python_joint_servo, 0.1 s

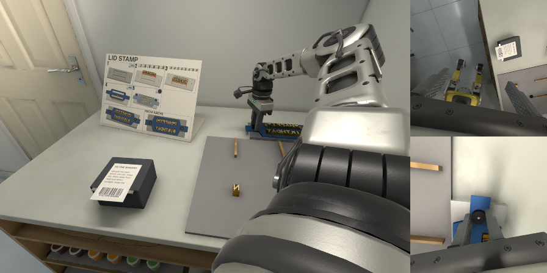R joints -14 105 -23 60 -56 67 95, 286 -692 898, 0 0 -100, 73 -68 0, 27. L joints 150 -12 -130 46 -16 105 -135, 401 -42 1276, 0 0 -100, 0 -100 0, 110. Torso joints 391. Base. Head -55 35. Camera 91 -72 1281, 47 -67 -58, -82 -58 0
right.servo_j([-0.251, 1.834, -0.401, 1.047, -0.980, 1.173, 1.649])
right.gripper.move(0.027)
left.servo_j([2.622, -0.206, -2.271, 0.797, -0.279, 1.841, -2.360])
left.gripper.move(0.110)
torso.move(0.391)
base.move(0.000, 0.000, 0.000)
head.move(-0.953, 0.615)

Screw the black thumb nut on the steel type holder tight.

right.servo_j([-0.305, 1.872, -0.425, 1.048, -0.886, 1.134, 2.140])
right.gripper.move(0.016)
left.servo_j([2.621, -0.207, -2.271, 0.795, -0.279, 1.842, -2.361])
